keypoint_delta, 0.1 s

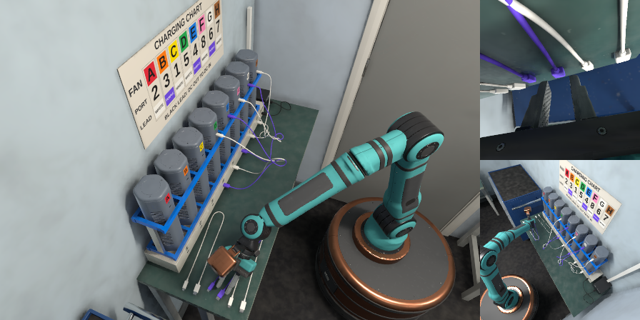R -53 1024 342, -47 59 -65, 81 0 -59, 26. Camera 1833, 0 75 66, 100 0 0

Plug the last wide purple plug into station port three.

R495513494500498499500498499
